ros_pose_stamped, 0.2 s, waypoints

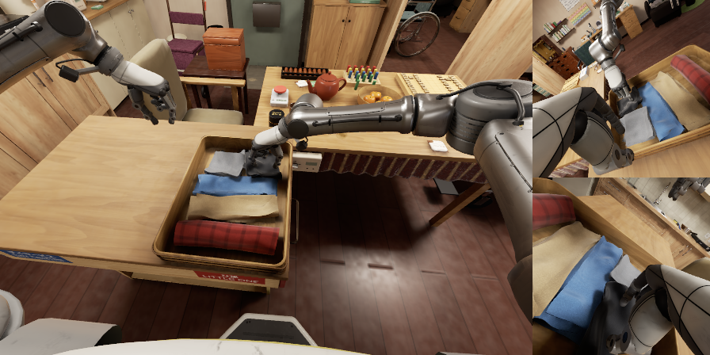R 620 42 44, 0 0 -100, 7 100 0, 31, tips 13 18 134, 16 83 135, 7 47 80, -11 43 71. L 605 321 221, 0 0 -100, -17 99 0, 14, tips 15 -29 134, 16 -72 135, 7 -47 80, -11 -43 71. Base. Camera 133 7 577, 63 4 -78, 7 -100 0
right_pose: {position: {x: 0.6199, y: 0.0425, z: 0.0445}, orientation: {x: 0.035, y: 0.999, z: -0.001, w: 0.000}}
right_gripper: {position: 0.0312}
right_thumb: {thumb_x: 0.0132, thumb_y: 0.0178, thumb_z: 0.1339}
right_index: {index_x: 0.0165, index_y: 0.0832, index_z: 0.1351}
right_middle: {middle_x: 0.0069, middle_y: 0.0472, middle_z: 0.0800}
right_ring: {ring_x: -0.0106, ring_y: 0.0434, ring_z: 0.0714}
left_pose: {position: {x: 0.6045, y: 0.3211, z: 0.2209}, orientation: {x: 0.083, y: -0.997, z: 0.000, w: 0.001}}
left_gripper: {position: 0.0142}
left_thumb: {thumb_x: 0.0151, thumb_y: -0.0292, thumb_z: 0.1340}
left_index: {index_x: 0.0162, index_y: -0.0718, index_z: 0.1352}
left_middle: {middle_x: 0.0066, middle_y: -0.0472, middle_z: 0.0800}
left_ring: {ring_x: -0.0107, ring_y: -0.0432, ring_z: 0.0711}
base: {forward: 0.0000, left: 0.0000, turn_left: 0.000}

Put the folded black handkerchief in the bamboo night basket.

right_pose: {position: {x: 0.6200, y: 0.0424, z: 0.0448}, orientation: {x: 0.031, y: 1.000, z: -0.001, w: -0.002}}
right_gripper: {position: 0.0311}
right_thumb: {thumb_x: 0.0130, thumb_y: 0.0176, thumb_z: 0.1339}
right_index: {index_x: 0.0165, index_y: 0.0833, index_z: 0.1351}
right_middle: {middle_x: 0.0069, middle_y: 0.0472, middle_z: 0.0801}
right_ring: {ring_x: -0.0107, ring_y: 0.0439, ring_z: 0.0713}
left_pose: {position: {x: 0.6015, y: 0.3256, z: 0.2228}, orientation: {x: 0.083, y: -0.997, z: -0.001, w: 0.003}}
left_gripper: {position: 0.0150}
left_thumb: {thumb_x: 0.0153, thumb_y: -0.0300, thumb_z: 0.1338}
left_index: {index_x: 0.0168, index_y: -0.0719, index_z: 0.1355}
left_middle: {middle_x: 0.0062, middle_y: -0.0475, middle_z: 0.0792}
left_ring: {ring_x: -0.0108, ring_y: -0.0431, ring_z: 0.0708}
base: {forward: 0.0000, left: -0.0002, turn_left: 0.000}
